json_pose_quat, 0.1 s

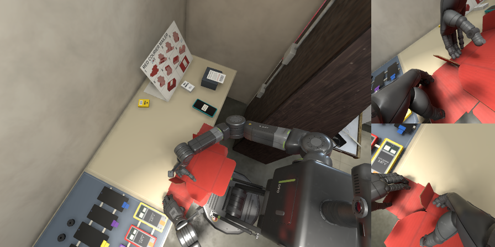R 420 43 929, -66 28 -70, 72 0 -69, 88, tips 15 -5 124, 21 98 126, 4 98 126, -12 103 121, -28 98 106. L 417 179 879, -3 -19 -98, -95 32 -3, 77, tips 15 -2 125, 21 -93 126, 4 -95 126, -12 -98 121, -27 -96 106. Base. Camera 411 136 1873, 14 -36 -92, -91 -40 2
{"right": {"position": [0.420, 0.043, 0.929], "rotation": [0.352, -0.687, -0.613, 0.169], "gripper": 0.088, "thumb": [0.015, -0.005, 0.124], "index": [0.021, 0.098, 0.126], "middle": [0.004, 0.098, 0.126], "ring": [-0.012, 0.103, 0.121], "little": [-0.028, 0.098, 0.106]}, "left": {"position": [0.417, 0.179, 0.879], "rotation": [0.071, 0.581, -0.808, 0.069], "gripper": 0.077, "thumb": [0.015, -0.002, 0.125], "index": [0.021, -0.093, 0.126], "middle": [0.004, -0.095, 0.126], "ring": [-0.012, -0.098, 0.121], "little": [-0.027, -0.096, 0.106]}, "base": [0.000, 0.000, 0.000]}

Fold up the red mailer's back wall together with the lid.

{"right": {"position": [0.412, 0.047, 0.929], "rotation": [0.374, -0.684, -0.600, 0.176], "middle": [0.004, 0.099, 0.127], "ring": [-0.015, 0.115, 0.118], "little": [-0.028, 0.099, 0.105]}, "left": {"position": [0.418, 0.179, 0.878], "rotation": [0.070, 0.581, -0.808, 0.070], "gripper": 0.080, "thumb": [0.015, 0.001, 0.125], "index": [0.021, -0.096, 0.126], "middle": [0.004, -0.097, 0.126], "ring": [-0.012, -0.099, 0.121], "little": [-0.028, -0.098, 0.106]}}
